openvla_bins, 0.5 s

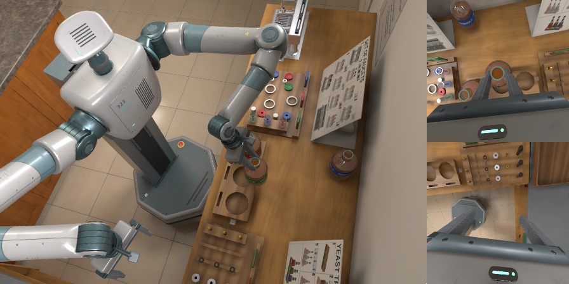R -242 341 955, 14 44 89, -52 80 -31, 128. L 157 80 1203, 51 49 71, -29 87 -39, 38. Base. Camera 1345, -14 -44 -89

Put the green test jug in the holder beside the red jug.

128 128 128 128 128 128 255 105 129 147 127 126 128 0 128 128 128
